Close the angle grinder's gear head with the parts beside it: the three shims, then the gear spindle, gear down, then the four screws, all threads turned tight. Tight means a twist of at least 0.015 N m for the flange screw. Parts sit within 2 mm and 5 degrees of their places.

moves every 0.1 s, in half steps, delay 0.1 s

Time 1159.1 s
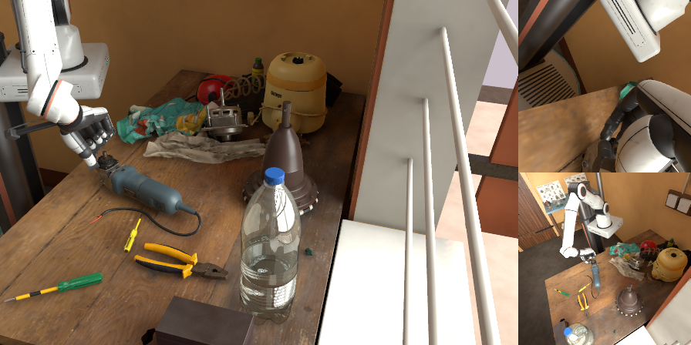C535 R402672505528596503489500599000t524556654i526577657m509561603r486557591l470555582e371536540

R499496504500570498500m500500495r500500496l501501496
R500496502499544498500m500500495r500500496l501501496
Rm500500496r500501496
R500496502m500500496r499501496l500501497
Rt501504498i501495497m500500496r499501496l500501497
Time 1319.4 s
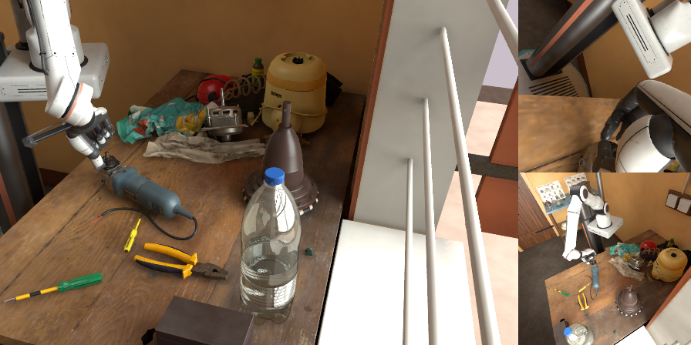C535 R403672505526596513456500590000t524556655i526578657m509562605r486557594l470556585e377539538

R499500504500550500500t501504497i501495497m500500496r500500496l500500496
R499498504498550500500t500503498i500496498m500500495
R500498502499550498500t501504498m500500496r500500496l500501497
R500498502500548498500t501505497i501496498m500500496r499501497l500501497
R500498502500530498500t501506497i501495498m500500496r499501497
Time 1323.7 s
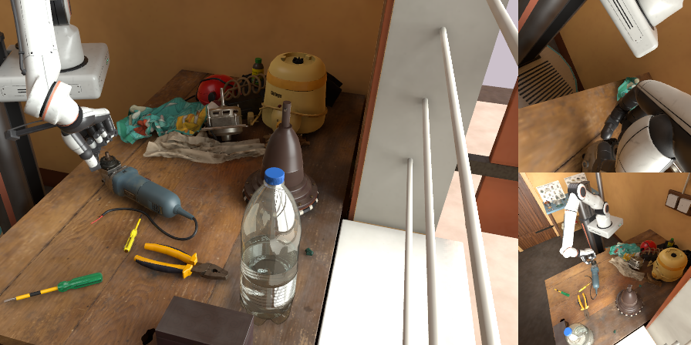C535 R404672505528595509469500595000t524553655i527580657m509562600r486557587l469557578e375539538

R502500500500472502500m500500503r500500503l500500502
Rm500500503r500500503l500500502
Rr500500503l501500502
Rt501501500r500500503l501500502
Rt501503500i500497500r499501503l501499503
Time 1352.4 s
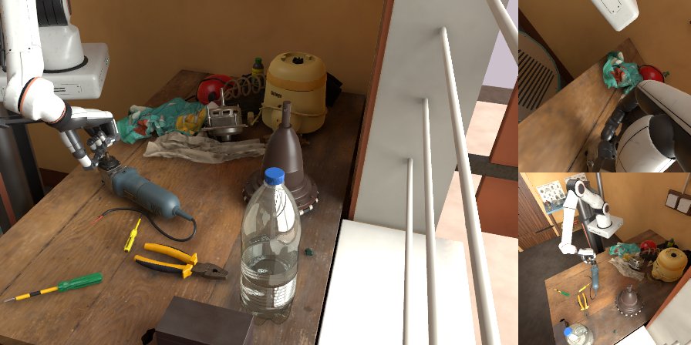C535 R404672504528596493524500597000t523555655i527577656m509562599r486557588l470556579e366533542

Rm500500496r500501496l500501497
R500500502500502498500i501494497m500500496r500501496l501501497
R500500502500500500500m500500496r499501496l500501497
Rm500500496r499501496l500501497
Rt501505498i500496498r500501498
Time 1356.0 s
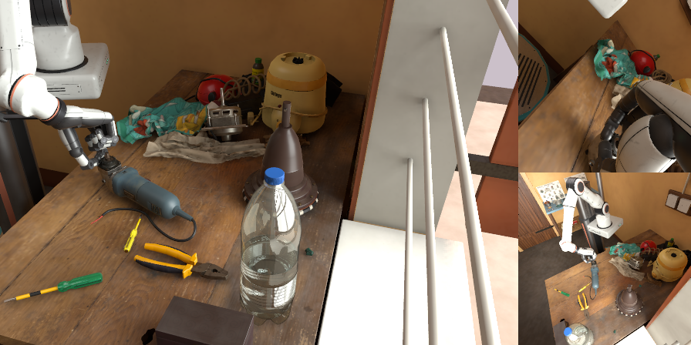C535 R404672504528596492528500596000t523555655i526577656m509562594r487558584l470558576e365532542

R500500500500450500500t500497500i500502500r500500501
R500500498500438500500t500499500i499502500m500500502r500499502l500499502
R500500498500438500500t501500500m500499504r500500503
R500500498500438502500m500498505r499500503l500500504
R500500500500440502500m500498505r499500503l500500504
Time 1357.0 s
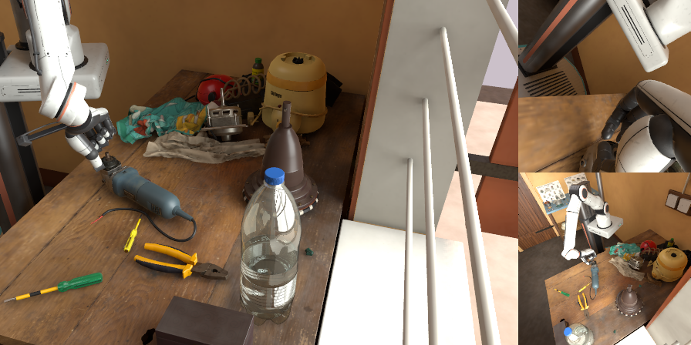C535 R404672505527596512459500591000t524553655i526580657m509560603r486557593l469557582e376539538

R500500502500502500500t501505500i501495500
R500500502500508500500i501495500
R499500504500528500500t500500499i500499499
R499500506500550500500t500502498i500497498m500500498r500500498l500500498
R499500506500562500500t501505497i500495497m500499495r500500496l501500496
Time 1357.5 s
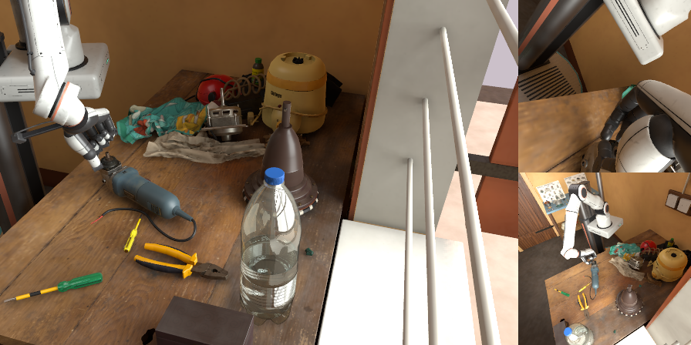C535 R404672505528596506479500598000t524555655i526577657m509562605r486557593l470555584e373538538

R499498504500564500500t502506497i501495497r500500496l501501496
R499498504499564498500t502507497m500500495r500500496l501501496
R499498504499558498500m500500495r500500496l501501496
R499498504500538498500m500500496r500500496
Rm500500496r500501496l500501497
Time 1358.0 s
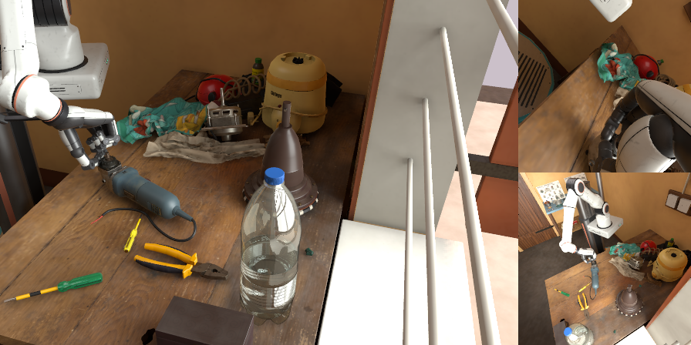C535 R404672504527596491530500595000t523556655i526577656m509561597r486557586l470557578e365532542

Rm500500496r499501496l500501497
Rt503505497i501496498m500500496r499501496l500501497
Rt502503498i500497499
R500498502500498500500t501501500i500499500m500500501r500500501l500500501
R500500502498492500500t499500500i500501500m500500503r501500503
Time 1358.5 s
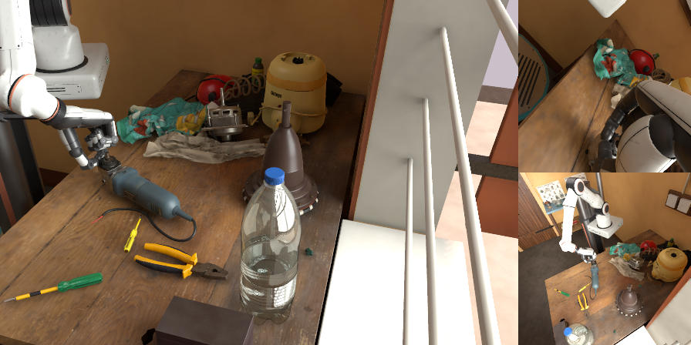C535 R404672504528596492530500595000t524555655i526577657m509561592r486558582l469558574e365532542

R500500500498472500500t499499500
R500500500500450500500t500498500i500502500r500500501
R500498498502438500500t500498500m500500501r500500501l501499501
R500500498500436502500t501499500m500500503r499499503l501498504
R502500499500436502500m500501506r499501505l501498504
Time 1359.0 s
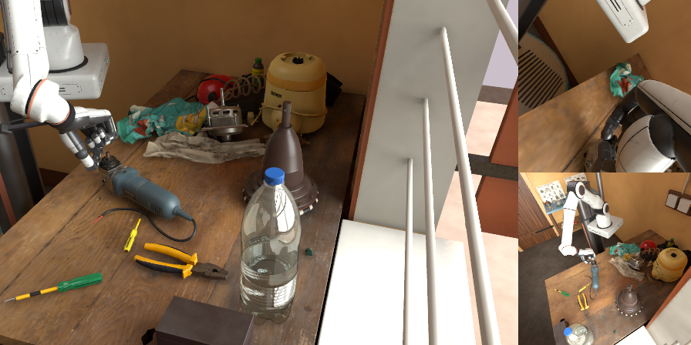C535 R404672504530595504486500599000t523553655i526579657m509561596r486557586l470557577e371537539

R502500499500440502500m500501506r499501505l501498504
R502500499500462502500m499502505r500501504l500499503
Rm499500503r500500503l500500503
Ri499501500m500500503
Rr500499502l500500502
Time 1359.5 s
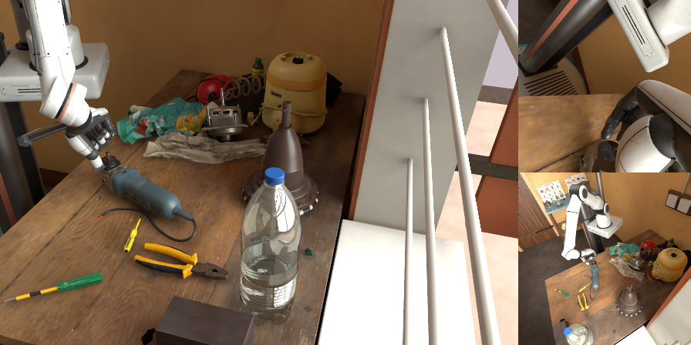C535 R404672505527596512458500591000t524553655i526580657m509562604r486558592l470555583e376539538

Rt501503500i500497500m500500502
Rt501505500i501495500
R500498502500506500500i501495500
R499498504500530500500t500500499i500499499
R499500504500552500500t500502498i500497498m500500499r500500499l501501499
R499500504500562500500t501504497i501495497m500500495r500500496l501501497
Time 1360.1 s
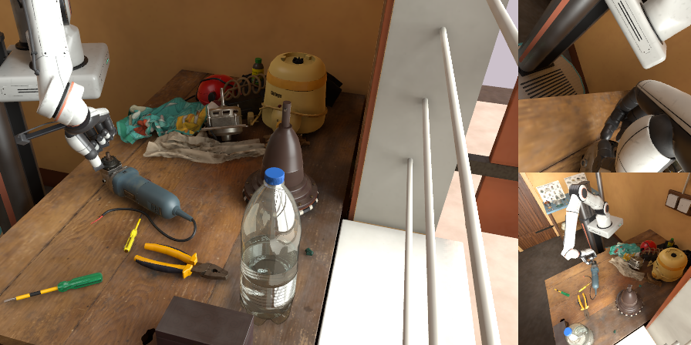C535 R404672505528596508473500596000t524556655i526578657m509562605r486557594l469555584e373538538

R499498504500564500500t501506497l501501496
R499498504499566498500m500500495r500500496l501501496
R499498506499560498500i500495497m500500496r500500496l501501496
R499498504500538498500m500500496r500500496
Rm500500496r500501496l500501497
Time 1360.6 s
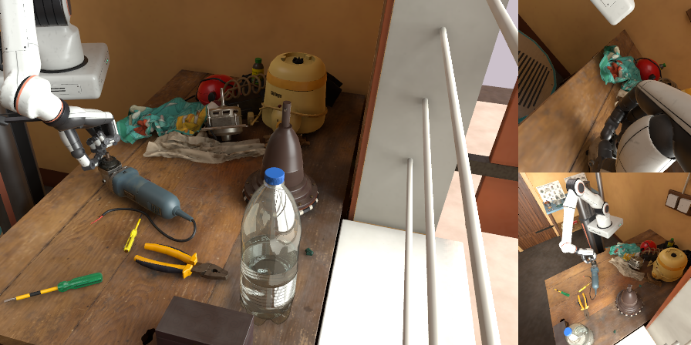C535 R404672504527596491529500596000t523555655i526577656m509562598r486557587l470557578e365532542

Ri501495498m500500496r500501496l500501497
Rm500500496r500501496l500501497
Rm500500496r499501496l500501497
Ri501496498m500501497r499501497
Rt502504498i500498499m500502498r499502499
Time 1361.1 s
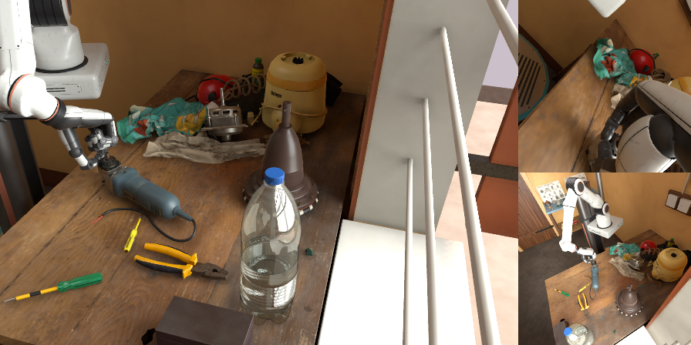C535 R404672504528596491531500595000t524555655i526577657m509562591r486558581l469559573e365532542

Rt501502499i500499500m500501500l500500501
Rt500501500m500499501r500500501
R501498502498494500500t500499500i500501500r500499500
R502500500498470500500t500498500l501500500
R500500498500448500500i500502500
R500500498502438500500i500502500m500498504r500500504l500499502
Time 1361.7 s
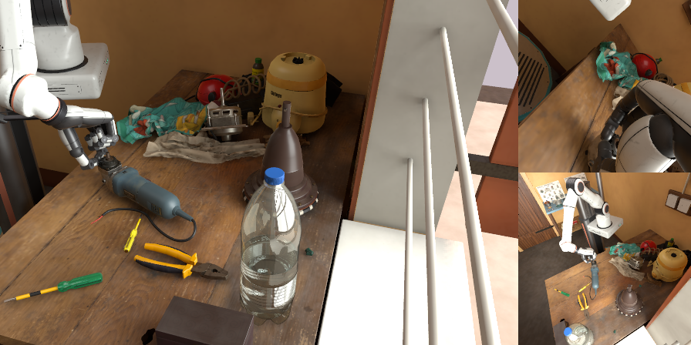C535 R404672504529595495516500599000t524554655i526578657m509562591r486559581l469559574e367534540

R500500498500434502500m500499508r500500505
R500500498500432502500m500500509r500499504l501497505
R502500499500438502500m500501507r500500503l501499504
R502500499500464502500m500502505r500500503
R502500500500488502500m500500503r500500503l500500502
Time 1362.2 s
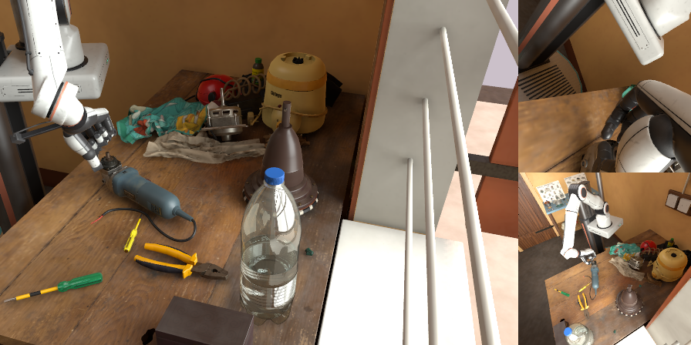C535 R404672504528595512459501591000t524553655i526580657m509561601r486558587l469556579e376539538

R500500502500498502500m500500503r500500503l500500502
R500498502t501500500r500500503l500500502
Rt501503500i500497500r500499504l501499504
R500498502500502500500t500505500i500495500
R500500502500508500500i500495500
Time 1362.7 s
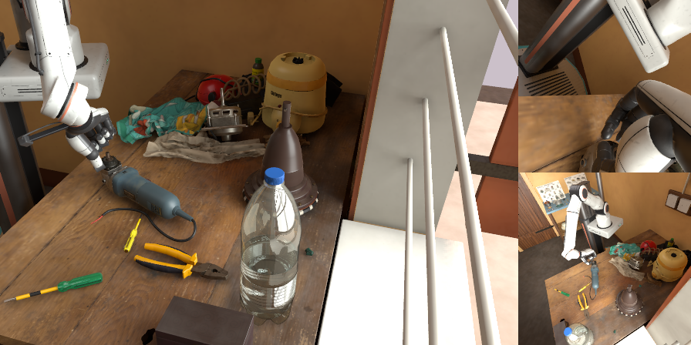C535 R404672504526596512458500591000t525555655i526579657m509562605r486557593l469556583e377539538

R499500504500530500500t500500499i500499499
R499500506500552500500t501502498i501497498m499500499r500500499l501500499
R499500506500564500500t501503498i501496498m500500496r500500496l501501497
R499498504500566500500t501504498m500500495l501501496
R501498504499566498500t501505497i500496498m500500495r500500496l501501496
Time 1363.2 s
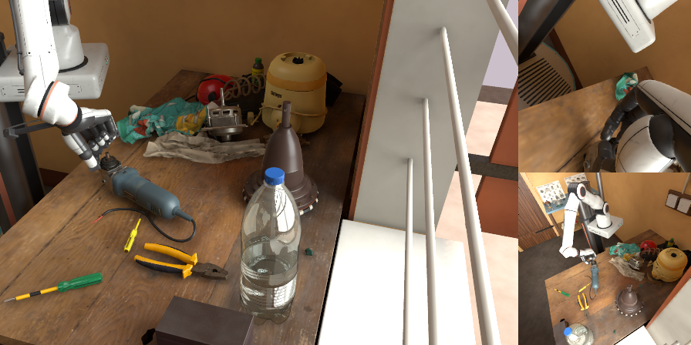C535 R404672504528596501496500600000t524555655i527577656m509562602r486557591l470556582e369536540

R501498506499562498500t501506497m500500495r500500496l500501497
R499498504500538498500t502507497i501495498m500500496r500501496l500501497
R498498501500514498500m500500496r500501496l500501497
Rm500500496r500501496l500501497
Rm500500496r500501496l500501497
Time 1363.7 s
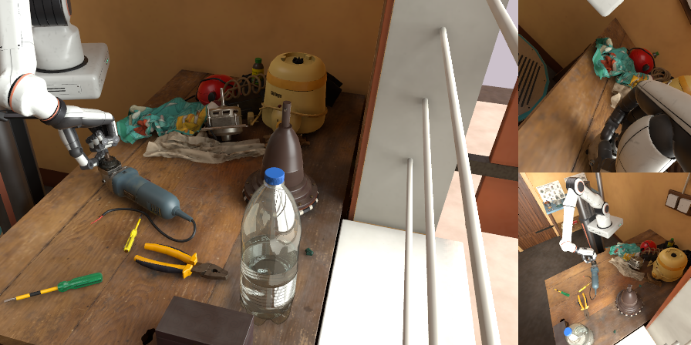C535 R404672504527596491533500594000t524555655i527577657m509562595r486558585l470558576e365532542

Rm500501496r500501496l500501497
hold
Rm500502498r499502498l500501498
Rt501505498i500496498m500501499l500500499
R501500502500498500500t500502499i500499499m500499500r500500501l500500501
R501500502500494500500t500499500i500501500m500499501
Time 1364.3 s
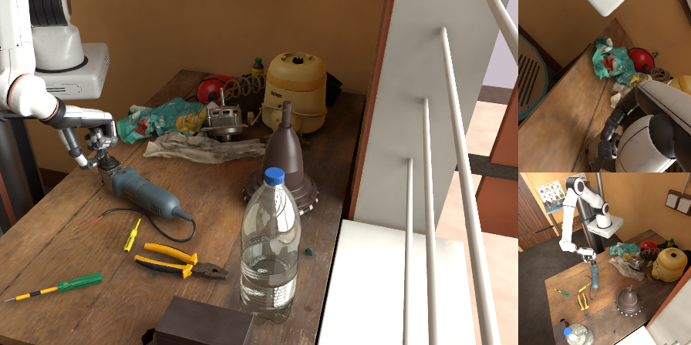C535 R404672504528596491532500595000t524555655i526577657m509564590r486560580l469559572e365532542

R502500500500476500500t500498500
R500500498500458500500t500497500i500502500r500499500
R502498499500450500500t500498500i500502500m500500501r500499500l501499500
R502498499500448500500m500499504r500499503l501499502
R502500499500446500500t501500500m500499508r500497504l500499502
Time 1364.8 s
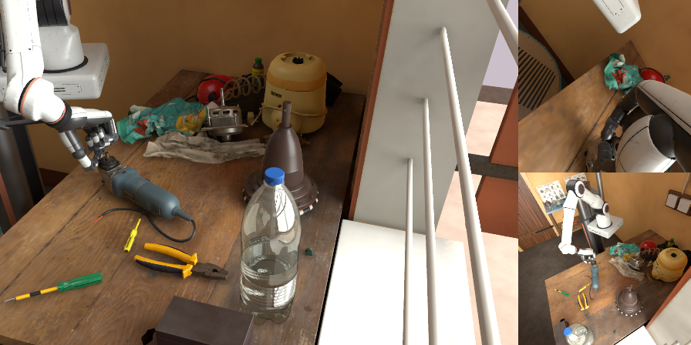C535 R404672504530595500501500600000t524553655i527579657m509563591r486558581l469558574e370536539

R502500499500450502500m500500509r500499508l501498508
R502500500500470502500i499500500m500500509
Rm500500503r500500504l500500504
Rm499500503r500500503l500500503
Rm499500502r500500503
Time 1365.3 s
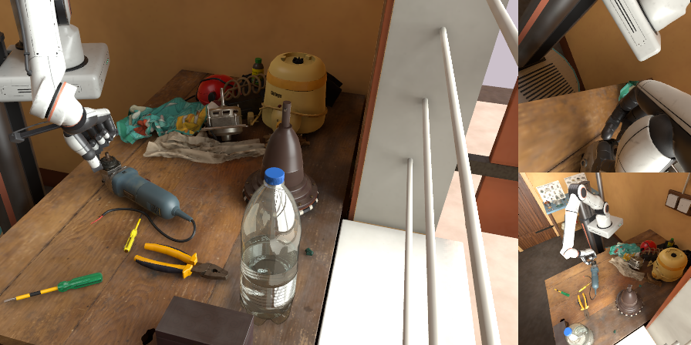C535 R404672505528596508472500596000t524553655i526580657m509562602r486557590l469557582e374538538

Rt500503500i500497500m500500503r499501503l501499503
Rt500505500i501495500l501499501
R500498502500504500500r500500501
R501498502500518500500t500500499i500496500
R501500502498534500500t500503498i500497498m500500499r500500499l500500499
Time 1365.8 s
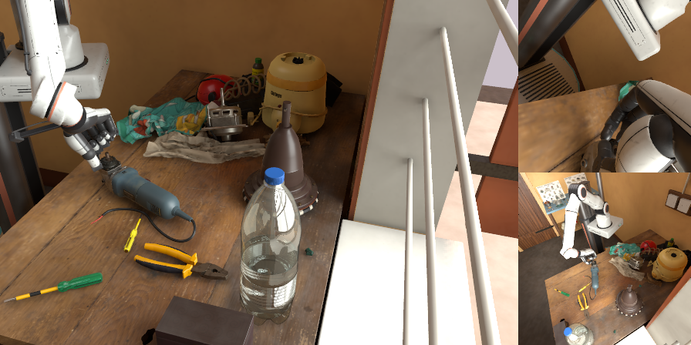C535 R404672505528596508475500597000t524556655i526577657m509561605r486557594l470555585e373538538

R501500502498542500500t501507496i501493496m500500496r500500496l500500496
R501500502500542500500t502511495i502491495m500499495r500500496l501501496
R501500502500540498500i502491495m500500495r500500496l501501496
R500500502500538498500m500500495r500500496l501501496
R500500502500524500500m500500496r500500496
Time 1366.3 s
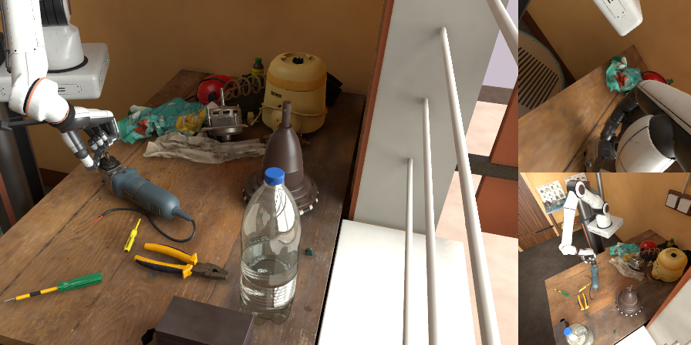C535 R404672504529596496514500599000t524556655i527577656m509561599r486557589l470556580e367534541

Rm500500496r500501496l500501497
Rm500500496r500501496l500501497
Rm500500496r500501496l500501497
Rt502508496i501493496
Rt501503499i500498499m500500501r500500501l500500501
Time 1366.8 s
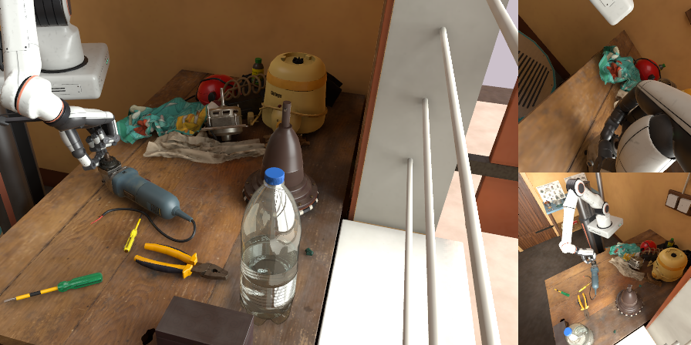C535 R404672504528596494521500598000t523556655i527577656m509561592r486558582l470558574e367533541

R500500502500494500500t500499500i500501500m500500503r500500503
R500500502500476500500t500498500
R500500500500460500500t500497500i500502500r500500501
R502498500500454500500t500498500i499502500m500500503r500499502l500499502
R502498500500452500500r500499503l501498503
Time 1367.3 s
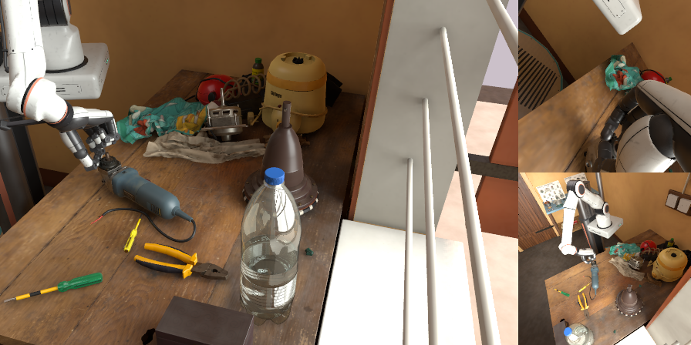C535 R404672504529596500500500600000t523553655i527578656m509561595r487558585l469558576e370536539

R500500500500450500500t501500500i500501500m499501505r499501505l501498504
R500500500500452500500m499502505r499501505l501498504
R502500500500470502500m500502505r499501504l500500502
Rm500500503r500500503l500500503
Rm500500502
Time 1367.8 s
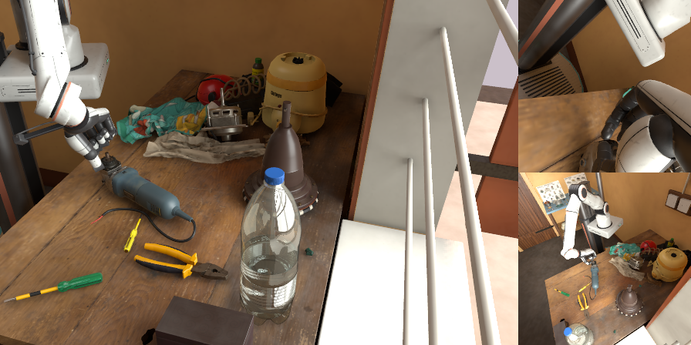C535 R404672504527596511463500593000t524553655i526580657m509563602r486558591l470555582e376539538

Rm500499502r500499502l500500502
Rt501503500i500497500m500500502l500500502
R500498502500502500500t500505500i500495500m500500502r500500501
R499498504500506500500t500505500
R499500504500522500500t500500499i500499500l501500500
R499500504500540500500t501503497i501496497m500500499r500500498l501500499
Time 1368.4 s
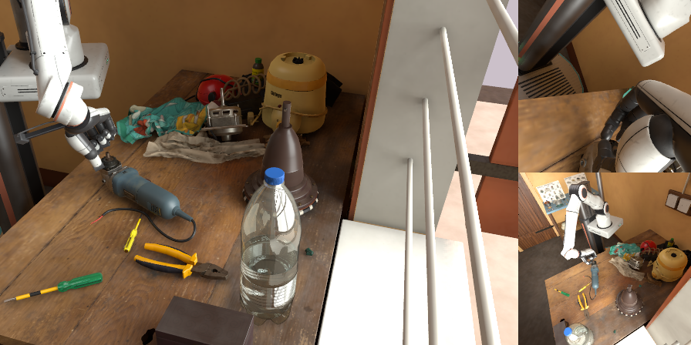C535 R404672505527596509468500595000t524556655i526578657m509562605r486557594l469555585e374538538

R500500502500546500500t501507496i501493496m500499495r500500496l501501496
R500498502500548500500t502511495i502491495r500500496
R501498504499550498500m500500495r500500496l501501496
R501498504499546498500m500500495r500500496l501501496
R500498502500528498500i501490495m500500496r500500496
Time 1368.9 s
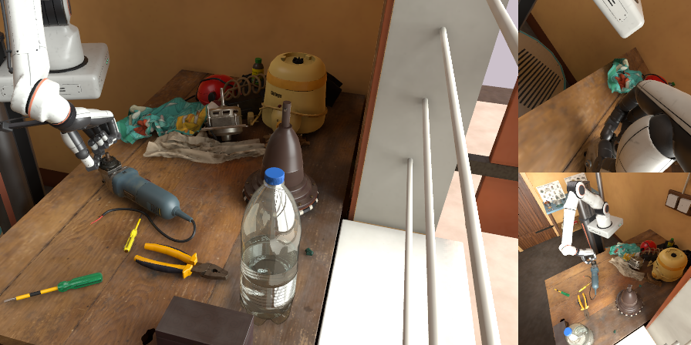C535 R404672504528596496512500599000t524556655i527577656m509561599r486557589l470556580e367534541

Rm500500496r500501496l500501497
Rt503509495i501492496m500500496r500501496l500501497
Rm500500496r500501496l500501497
Rt502507496i501494497
Rt501502499i500498499m500500501r500500501l500500501
